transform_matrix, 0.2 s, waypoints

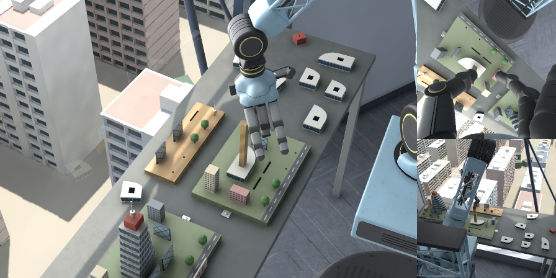R 476 15 243, -16 -5 -98, -55 83 5, 36, tips 0 -31 176, 30 123 159, 0 29 178, -30 125 157. Base. Camera 99 1195 1466, 28 -63 -72, -91 -41 0
matrix: -0.819 -0.550 -0.164 0.476 -0.549 0.834 -0.053 0.015 0.166 0.047 -0.985 0.243; gripper: 0.036; thumb: 0.000 -0.031 0.176; index: 0.030 0.123 0.159; middle: 0.000 0.029 0.178; ring: -0.030 0.125 0.157
base: 0.000 0.000 0.000

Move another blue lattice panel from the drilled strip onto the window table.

matrix: -0.888 -0.436 -0.143 0.534 -0.439 0.898 -0.017 0.001 0.136 0.048 -0.990 0.285; gripper: 0.053; thumb: 0.000 -0.040 0.176; index: 0.030 0.125 0.157; middle: 0.000 0.038 0.178
